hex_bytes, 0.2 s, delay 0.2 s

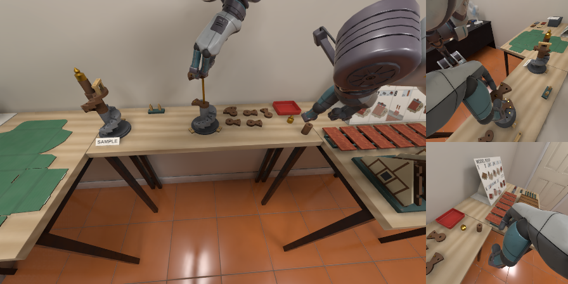R 314 269 343, -8 95 31, 98 2 18, 27, tips 24 25 133, 25 91 135, 9 55 93. L -35 207 503, -25 94 23, 43 -10 90, 16, tips 25 -32 133, 25 -83 135, 9 -55 82. Base. Camera 433, 0 73 68, 100 0 0

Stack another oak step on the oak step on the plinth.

800800800800800800C568008008008008008008008008007827DA969800800800FC080080080080D808800800800800800800800
